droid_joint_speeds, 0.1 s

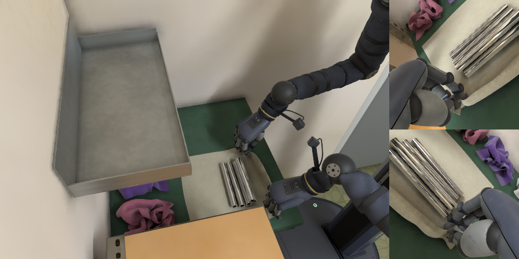R joints -20 13 -5 115 12 -57 -2, 384 -214 32, -1 0 -100, 98 19 -1, 0, tips 15 48 121, 23 55 125, 3 55 124, -12 52 121, -28 54 109. L joints 23 20 -75 105 -6 -74 66, 385 -11 37, -1 1 -100, -97 22 1, 0, tips 17 -54 118, 28 -55 125, 4 -52 123, -12 -50 122, -28 -52 109. Torso joints 916. Camera 713 286 818, -18 -62 -76, -96 28 -1

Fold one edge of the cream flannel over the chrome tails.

[0.09, 0.02, 0.01, 0.01, 0.04, -0.09, 0.00, 1.00, 0.000, 0.000, 0.000, 0.000, 0.000, 0.000, 0.000, 0.000, 0.000, 0.000, 0.000, 0.000, 0.000, 0.000, 0.000, 0.06, -0.01, 0.11, 0.00, 0.12, 0.02, -0.02, 1.00, 0.000, 0.000, 0.000, 0.000, 0.000, 0.000, 0.000, 0.000, 0.000, 0.000, 0.000, 0.000, 0.000, 0.000, 0.000, 0.000]
